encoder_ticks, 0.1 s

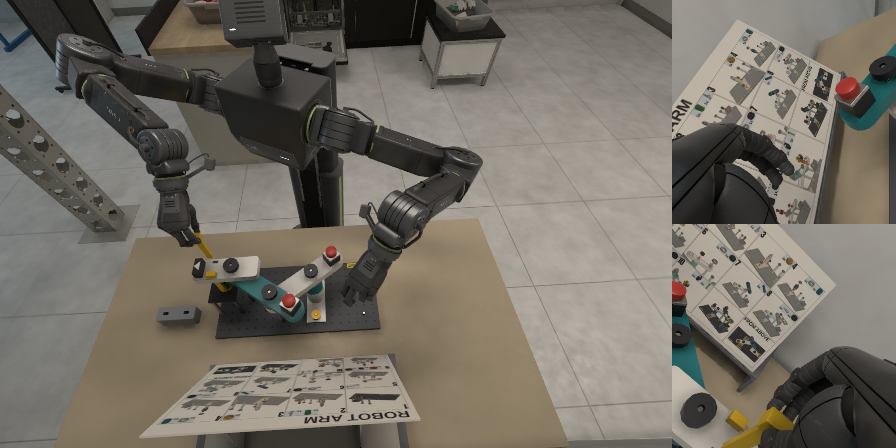R joints 129 20 -111 111 89 -52 64, 467 45 334, 0 0 -100, 86 51 0, 10, tips 13 28 104, 20 50 105, 5 50 105, -8 36 47, -18 35 43. L joints 130 104 -110 120 90 -73 4, 402 420 286, 0 -1 -100, -97 26 0, 43, tips 12 -11 104, 20 -67 106, 6 -68 105, -8 -34 56, -18 -34 49. Torso joints 749. Base. Camera 657 515 899, -51 -29 -81, -45 89 -3
3521,2279,780,3307,3061,1456,2781,10,13,28,104,20,50,105,5,50,105,-8,36,47,-18,35,43,3525,3226,794,3416,3069,1212,2090,43,12,-11,104,20,-67,106,6,-68,105,-8,-34,56,-18,-34,49,749,0,0,2048

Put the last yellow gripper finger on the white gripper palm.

3506,2272,769,3323,3026,1468,2816,0,14,39,101,19,45,104,4,45,102,-8,35,47,-18,35,43,3526,3227,794,3417,3069,1212,2089,43,12,-11,104,20,-67,106,6,-67,105,-8,-34,55,-18,-34,49,749,0,0,2048
